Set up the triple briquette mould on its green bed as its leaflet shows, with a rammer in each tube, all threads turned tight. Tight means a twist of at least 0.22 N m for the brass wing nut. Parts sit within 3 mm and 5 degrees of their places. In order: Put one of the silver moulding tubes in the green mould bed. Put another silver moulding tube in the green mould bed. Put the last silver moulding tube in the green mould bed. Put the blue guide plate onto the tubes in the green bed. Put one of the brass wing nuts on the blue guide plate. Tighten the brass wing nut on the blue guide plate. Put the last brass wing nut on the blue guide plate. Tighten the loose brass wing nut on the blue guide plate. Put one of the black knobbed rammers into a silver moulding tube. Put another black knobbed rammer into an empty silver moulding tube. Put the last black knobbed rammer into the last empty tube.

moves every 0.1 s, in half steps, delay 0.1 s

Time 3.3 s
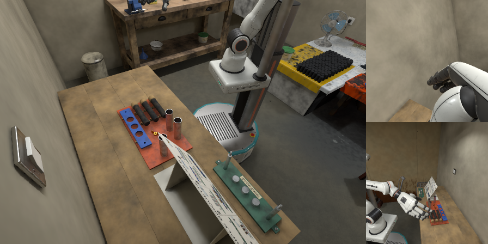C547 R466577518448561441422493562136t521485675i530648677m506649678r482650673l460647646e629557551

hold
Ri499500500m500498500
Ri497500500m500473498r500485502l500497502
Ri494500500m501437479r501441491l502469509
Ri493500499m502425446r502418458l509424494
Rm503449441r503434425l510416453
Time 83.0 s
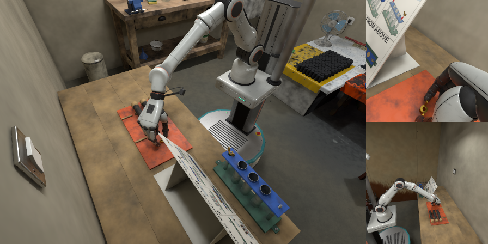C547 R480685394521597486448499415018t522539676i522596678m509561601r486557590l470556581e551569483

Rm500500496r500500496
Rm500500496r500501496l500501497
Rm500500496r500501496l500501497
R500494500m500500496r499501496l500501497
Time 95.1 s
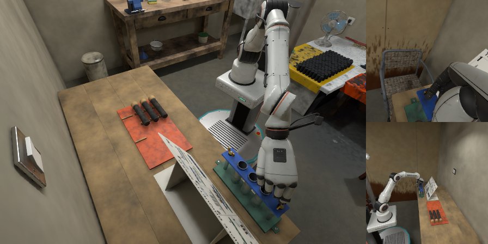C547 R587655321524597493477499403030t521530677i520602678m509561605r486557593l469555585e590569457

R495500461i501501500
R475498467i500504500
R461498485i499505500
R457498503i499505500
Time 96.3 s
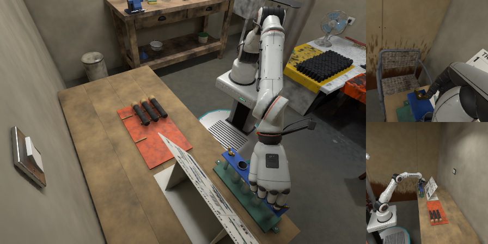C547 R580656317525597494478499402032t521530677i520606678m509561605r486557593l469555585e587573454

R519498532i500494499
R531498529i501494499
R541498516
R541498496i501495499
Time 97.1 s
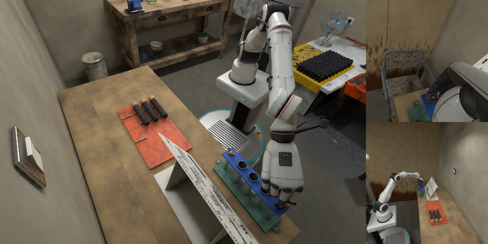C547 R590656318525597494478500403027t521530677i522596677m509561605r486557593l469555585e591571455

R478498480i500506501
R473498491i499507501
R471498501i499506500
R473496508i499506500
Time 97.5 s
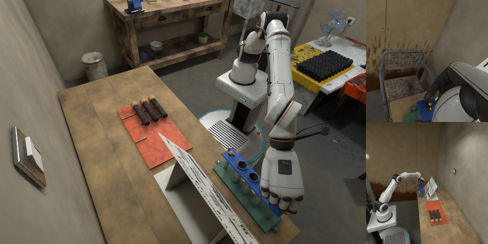C547 R587656313525597495479500402029t521530677i522600678m509561605r486557593l469555585e589576450

R475496513i499503500
R480496515
R482496516i498499500
R484498517
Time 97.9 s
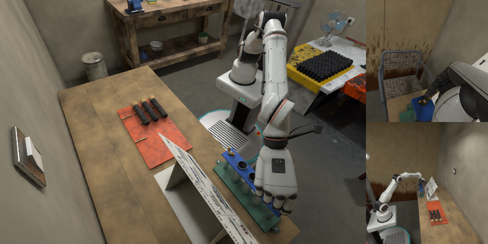C547 R583656314525597494479500402032t521530677i523607679m509561605r486557593l469555585e588575451

R486498518i497495499
Ri497492499
Ri497489498
Ri497487498
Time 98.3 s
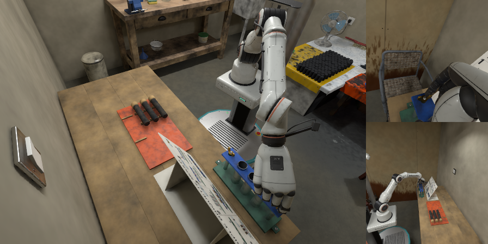C547 R583656316525597494480499402035t521530677i522612679m509561605r486557593l469555585e587573453

Ri497486498
Ri498484498
R484498511i498483497
Ri499482497
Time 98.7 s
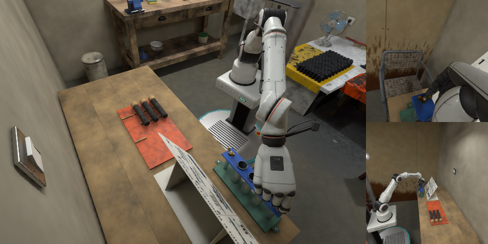C547 R583656316525597494480499402034t521530677i521610679m509561605r486557593l469555585e587574453

Ri499481497
Ri499480496
R487492505t500504500i499494499
R489482491t501506499i501491499m500500499r500500499l501500499
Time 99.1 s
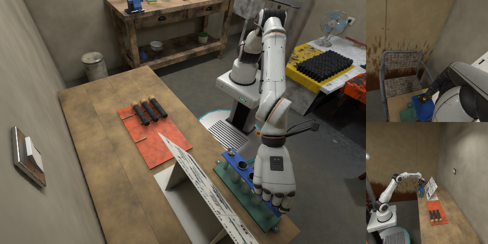C547 R583656316525597494480499402034t521530677i521609679m509561605r486557593l469555585e587574453

R481458489t501515497i502483497m500500496r500501496l501501496
R473432502500504500500t502522495i503475495m500500495r500500496
R458432528502506494500t501522494i502475494m500500495r500500496l501501496
R437456551508508491500t501514496i501485496m500500495r500500496l501501496
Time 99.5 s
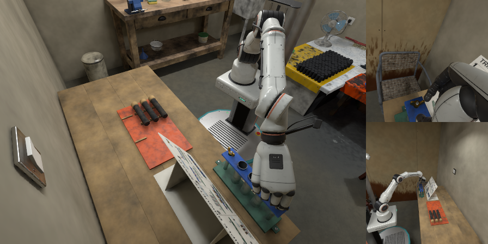C547 R578648314525597494478500402009t523546674i523591675m509561601r486557590l470556582e586575452

R421482566512510488500t498480505i497515505m500500503r500500503l500500503
R420494575513510486500i497520506m500501508r500501505l500498504
R421498577510510487500
R422500580510510487500r500500503l500500502
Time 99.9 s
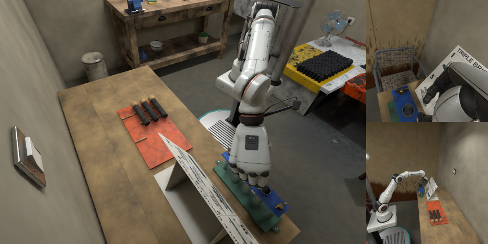C547 R564642327533594499472509404017t522540676i522594678m509561603r486557591l470556583e580570459

R421502582512510488500
R422500580512510488500
R421502582509510489500
R421502582508510491500
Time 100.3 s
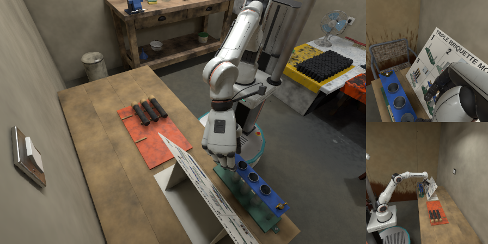C547 R547643344542591502465518408025t521534677i521599678m509562606r486557594l469556585e574566467

R424502581508512491500
R421504582508512491500
R421506583507512490500
R421506582506512492500
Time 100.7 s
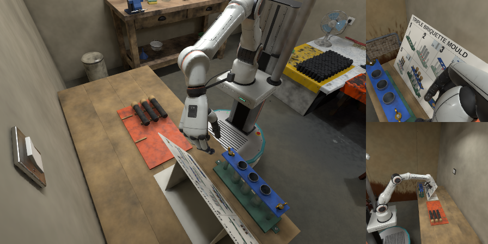C547 R531644361549587502459525413025t521534677i521599678m509562606r486557594l469556585e569563474

R424508581505512493500
R421510582503512493500
R424510581501514492500
R423512582501514492500
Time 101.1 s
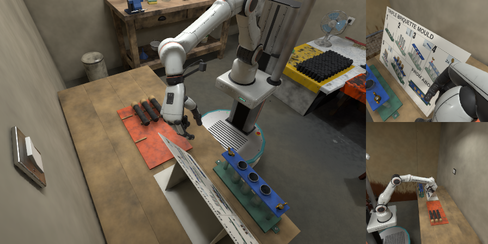C547 R514645378555584499452530418025t521534677i521599678m509562606r486557594l469556585e564563480

R426512581501514492500
R424514581502514494500
R424514581501514494500
R424516576501514494500
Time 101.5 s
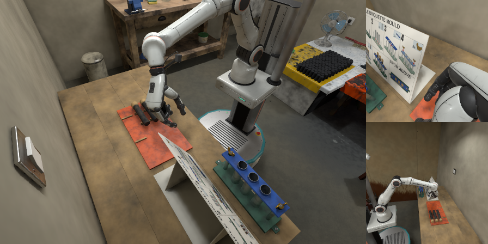C547 R497648396559580492444533424025t521534677i521599678m509562606r486557594l469556585e557563486

R423518578500516496500
R424518576500516496500
R424518576500518496500
R423520573497518497500
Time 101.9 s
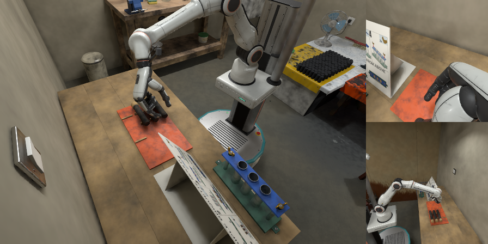C547 R480652412561577484437536431025t521534677i521599678m509562606r486557594l469556585e549567491

R422520575496518498500
R425518574496518498500
R425518574496518498500
R424518576494518498500
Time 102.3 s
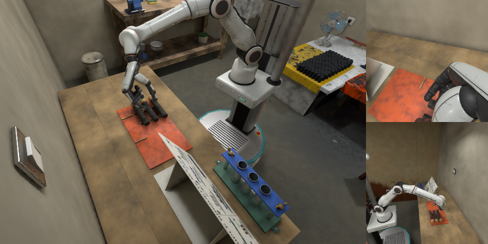C547 R462656428561575474429536439025t521534677i521599678m509562606r486557594l469556585e540572497

R427524573494520499500
R432534573494520499500
R451546557496514500500
R477558527497508501500
